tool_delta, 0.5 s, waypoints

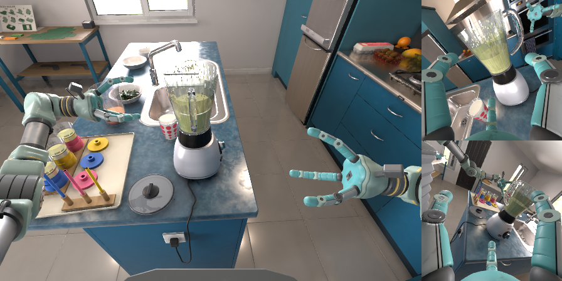R 211 351 284, -98 0 21, 21 0 98, 142, tips 0 -82 146, 71 41 147, -71 41 146. L -242 340 520, 99 6 16, 16 -7 -98, 129, tips 0 72 147, 62 -36 147, -63 -36 147. Base. Head 0 43. Camera 644, 0 68 73, 100 0 0

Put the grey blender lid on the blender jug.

R500500500t500501500i500500500m500500500 L464536508466454557468t500488500i482511500m517510500 B500500500
